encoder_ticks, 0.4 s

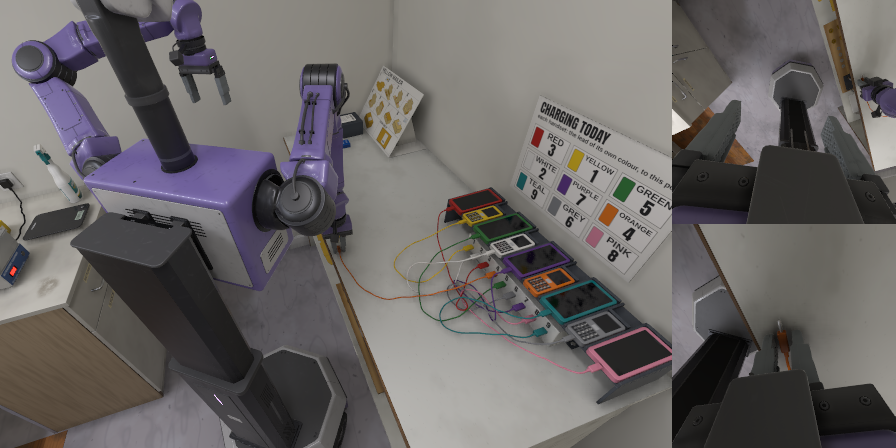R joints 122 -9 8 124 47 3 -66, 345 -184 13, 0 0 -100, 48 -88 0, 19. L joints 156 43 60 107 97 120 -167, 388 173 487, 0 0 -100, 0 -100 0, 94. Torso joints 834. Base. Camera -364 -493 828, 68 30 -67, 33 -94 -9
3440,1947,2134,3454,2585,2080,1296,19,3822,2540,2727,3263,3147,3416,146,94,834,0,0,2048

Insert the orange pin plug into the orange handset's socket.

3468,1937,2134,3470,2595,2063,1305,0,3822,2541,2727,3264,3147,3416,146,94,834,0,0,2048
